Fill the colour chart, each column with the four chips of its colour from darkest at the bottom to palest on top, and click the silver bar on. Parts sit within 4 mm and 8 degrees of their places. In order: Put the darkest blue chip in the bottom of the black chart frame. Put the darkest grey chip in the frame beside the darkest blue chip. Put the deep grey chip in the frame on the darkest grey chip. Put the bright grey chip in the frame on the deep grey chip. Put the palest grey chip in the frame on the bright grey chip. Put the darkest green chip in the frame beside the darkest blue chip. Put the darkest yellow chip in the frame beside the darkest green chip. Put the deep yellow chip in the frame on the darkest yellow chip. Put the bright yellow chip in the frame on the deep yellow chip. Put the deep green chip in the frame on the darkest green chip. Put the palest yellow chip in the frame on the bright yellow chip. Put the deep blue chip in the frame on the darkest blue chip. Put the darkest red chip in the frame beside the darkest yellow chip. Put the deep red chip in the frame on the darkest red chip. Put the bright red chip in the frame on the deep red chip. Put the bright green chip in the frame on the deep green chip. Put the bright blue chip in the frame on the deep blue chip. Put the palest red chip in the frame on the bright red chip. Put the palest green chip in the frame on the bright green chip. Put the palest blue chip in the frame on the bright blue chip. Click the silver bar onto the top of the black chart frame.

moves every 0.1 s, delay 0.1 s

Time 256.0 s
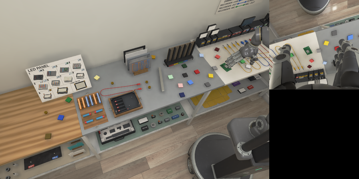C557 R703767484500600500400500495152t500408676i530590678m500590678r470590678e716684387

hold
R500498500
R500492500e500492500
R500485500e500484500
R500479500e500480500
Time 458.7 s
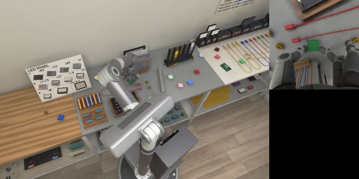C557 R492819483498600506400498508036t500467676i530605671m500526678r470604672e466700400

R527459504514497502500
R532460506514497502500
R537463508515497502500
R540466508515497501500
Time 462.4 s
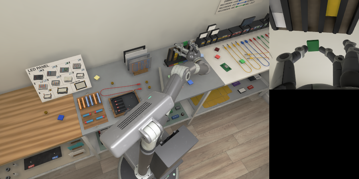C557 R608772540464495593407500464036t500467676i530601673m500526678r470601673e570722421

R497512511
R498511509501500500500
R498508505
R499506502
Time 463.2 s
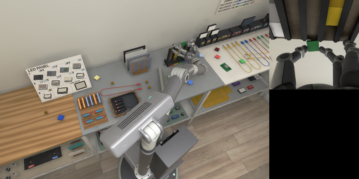C557 R606778544464494593407498463036t500467676i530601673m500526678r470601673e570729423

R501501502497499508500
R500501502
R499502502499500500500
R499503501498500499500
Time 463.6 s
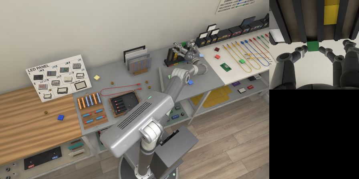C557 R607779545463494593408487463036t500467676i530601673m500526678r470601673e572731423

hold
hold
hold
hold
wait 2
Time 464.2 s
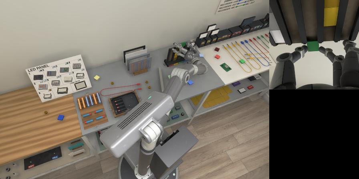C557 R606780545464496593408488463036t500467676i530601673m500526678r470601673e571730423

R500501500
R500503500t500504499m500495499
Rt500501500m500498500
R499501500t500499500m500501500
Rt500498500m500502500
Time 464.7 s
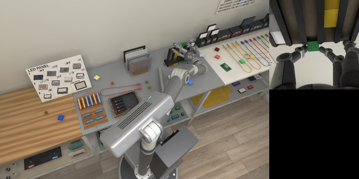C557 R607780546463496593408488463037t500467676i530601673m500527678r470601673e571731423

R499500498t500496500m500503500
R497495492499501501500t500496500m500504500
R492488485498502503500t500491500i500513492m500510500r500512493e487470499
R480482481496503505500t500494500i500518489r500516490
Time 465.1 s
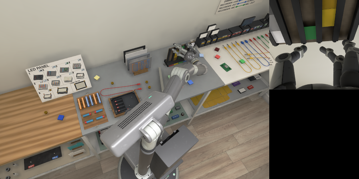C557 R606779543465496594408486465044t500463676i530600674m500530678r470601673e571728423

R469481481494504507500t500497500i500517489r500518488
R460481482492506510500i500513490r500513490
R453481481490508511500t500501500i500509493r500509493
R448483482490508511500i500506495m500501500
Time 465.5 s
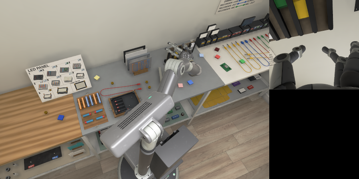C557 R592771535473502596408471475056t500458676i530620661m500538678r470621660e558706420

R447485483489508511500
R447489485489508512500r500501499
R446491485489509511500i500502498
R445493485488510510500
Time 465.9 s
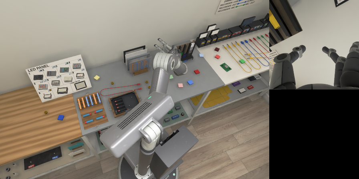C557 R569766527485513598412453493056t500459676i530622659m500538678r470624658e539684411

R445494486488510510500
R446496487488510511500
R446498487488511511500
R446500488488511510500
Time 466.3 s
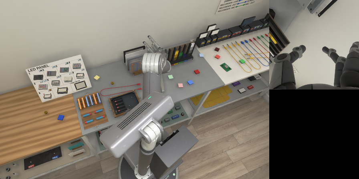C557 R545764521496529596421440515056t500459676i530622659m500539678r470623659e522670397

R446502488488511509500
R452503490489511508500
R458503492490510507500
R463504493491509507500
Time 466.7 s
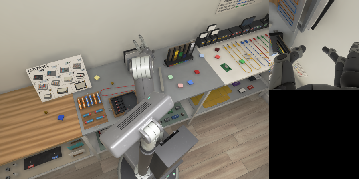C557 R523765515507545589435435538056t500459676i530623659m500539678r470623659e509664386

R468504493492508506500
R471505494493507505500
R472504496494507504500
R473505496494507504500
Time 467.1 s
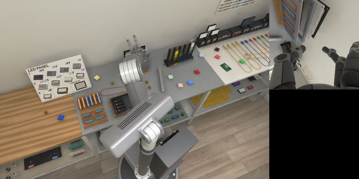C557 R509768512512556582446434553056t500459676i530623659m500539678r470623659e496665380

R472505495494508504500
R472506495494508505500
R469506495494508505500
R466508494492510506500e447534488
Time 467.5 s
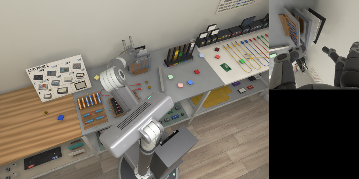C557 R497770509517565575458436565056t500459676i530623659m500539678r470623659e476672375

R458511493491513507500e450540490
R456513492490514507500e456542494
R458515492490514507500
R460516493490514508500
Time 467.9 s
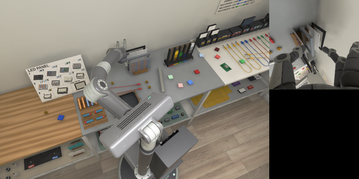C557 R479775505522576561478443579056t500459676i530623659m500539678r470623659e454689371

R460518494490514509500
R461518494491514509500
R462519493491514508500
R464519494491514508500
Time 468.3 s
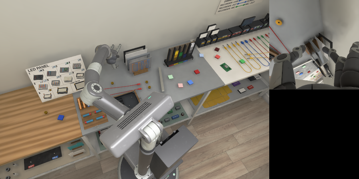C557 R461783502524587544504454588056t500459676i530623659m500539678r470623659e446702374

R464520494491514509500
R465522494491515509500
R466522494491515509500
R467523495491514510500
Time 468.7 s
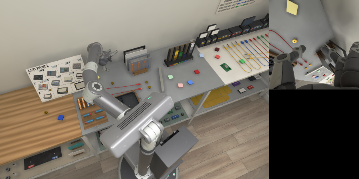C557 R445793498521594527530468590056t500459676i530622659m500539678r470623659e445712382

R468524495492514510500e505521523
R470526496492514510500e505524521
R471527495492514510500
R475526496493513509500
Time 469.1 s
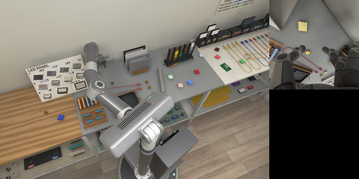C557 R431804495512599511553484583056t500459676i530623659m500539678r470623659e447722392

R480525498495511508500
R485522498496509507500
R490518499497506505500
R495512500499503503500
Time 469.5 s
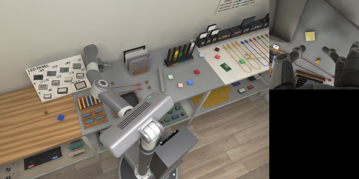C557 R422814494503600502567497574056t500459676i530622659m500539678r470623659e449730399

R498507500500502502500
hold
R500500500
hold
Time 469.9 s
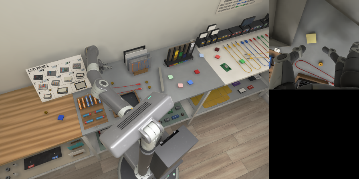C557 R421817494501600501569498573056t500459676i530623659m500539678r470623659e450732400

hold
hold
R495504502
R490509504499501500500
R492516504
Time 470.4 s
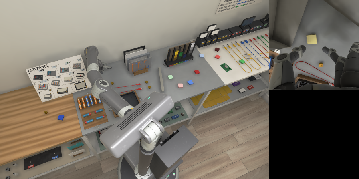C557 R419818494501600501569499572056t500459676i530623659m500539678r470623659e450733400

R496521502500501500500t500505500i500502498m500495500
R498519500
R499515500t500505500m500495500
R500510501t500506500m500495500
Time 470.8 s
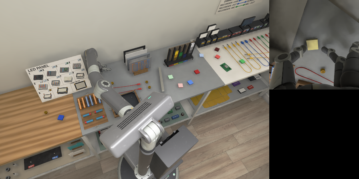C557 R418826495501600501570499572049t500463676i530622660m500535678r470623659e452739404

R500506500t500506500m500495500
Rm500495500
Rt500506500m500495500
R502503501t500506500m500495500
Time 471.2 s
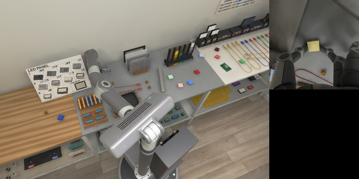C557 R417828495501600500570499572040t500467676i530622660m500529678r470623659e452740404

Rt500501500m500499500
Rt500504498i500502498m500495498r500500499
Rt500506498i500498502m500492497r500496503
Ri500495504r500493505
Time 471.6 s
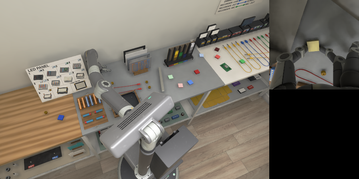C557 R417828495500600500570500572037t500467676i530621660m500527678r470621660e452740404

Ri500493505r500495504
R501502501i500494505r500497502
R502497501i500493505m500494499
R502490501i500492505
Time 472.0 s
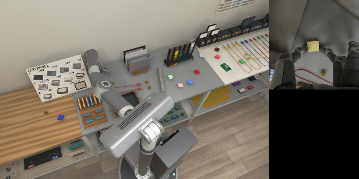C557 R417828495500600500570499572036t500468676i530614666m500527678r470610669e452740404

R503478500i500496503r500502498
R506469499i500496502m500493498r500503498
R511461500501498498500i500496502m500492498e497479490
R516457500503495495500i500499501
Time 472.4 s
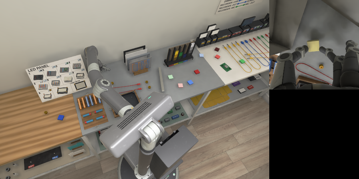C557 R420817495501600501569498572036t500468676i530607670m500528678r470607671e452734403

R522455499505491492500i500497502
R527456499506489489500
R532460499507488488500i500501499
R534464499507487487500i500501499
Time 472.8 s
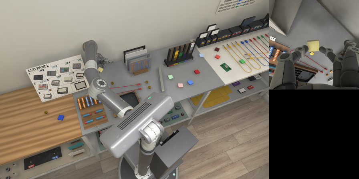C557 R430798495512599511558484580036t500468676i530603673m500527678r470609669e448722394

R537467499507487487500
R539470499507487487500i500498501e491482471
R541472499508487487500e491484470
R542474499508487487500i500497501
